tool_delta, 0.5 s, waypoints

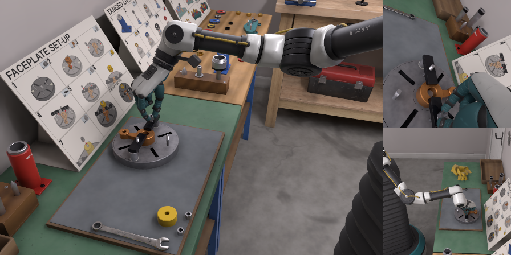R -111 541 810, 1 100 1, -80 1 -59, 0, tips 14 37 125, 17 59 125, 6 45 63, -10 43 56, -22 42 51. Base. Camera 633, 0 58 81, 100 0 0

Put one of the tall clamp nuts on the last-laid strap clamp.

R502500502499501592500t503516495i502485494m500499501r500499500l500500500 B500501500
